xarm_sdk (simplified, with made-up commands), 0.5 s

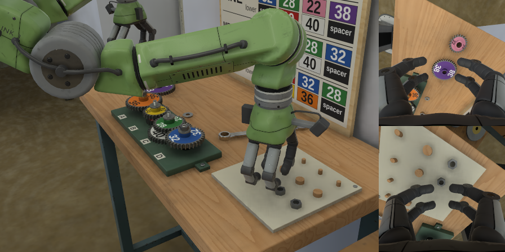R 478 -394 35, 0 0 -100, -87 -50 0, 26, tips 18 -21 131, 18 21 131, -18 20 130, -18 -20 130. L 479 239 106, 0 0 -100, 93 36 0, 55, tips 18 35 135, 18 -36 135, -18 -35 135, -18 35 135. Base. Camera 92 -864 466, 39 79 -47, 88 -47 -7
right.set_servo_cartesian([477.7, -394.4, 34.6, -180.0, 0.0, -60.0])
right.set_gripper_position(173)
right.move_thumb(18.4, -20.8, 131.0)
right.move_index(18.4, 20.8, 130.9)
right.move_middle(-18.4, 20.4, 130.3)
right.move_ring(-18.4, -20.5, 130.3)
left.set_servo_cartesian([479.0, 239.2, 105.6, 179.9, -0.1, 111.3])
left.set_gripper_position(370)
left.move_thumb(18.2, 35.4, 135.4)
left.move_index(18.4, -35.6, 135.0)
left.move_middle(-18.4, -35.1, 135.0)
left.move_ring(-18.4, 35.1, 134.9)
base.move(0.0, 0.0, 0.0)

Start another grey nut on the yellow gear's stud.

right.set_servo_cartesian([476.9, -394.6, 23.4, -180.0, 0.1, -55.8])
right.set_gripper_position(174)
right.move_thumb(18.4, -21.1, 131.0)
right.move_index(18.4, 20.9, 130.8)
right.move_middle(-18.4, 20.2, 130.4)
right.move_ring(-18.4, -20.3, 130.3)
left.set_servo_cartesian([479.0, 239.1, 105.6, 179.9, 0.0, 111.3])
left.set_gripper_position(371)
left.move_thumb(18.0, 35.2, 135.1)
left.move_index(18.4, -36.0, 135.8)
left.move_middle(-18.4, -35.4, 135.1)
left.move_ring(-18.4, 34.9, 134.8)
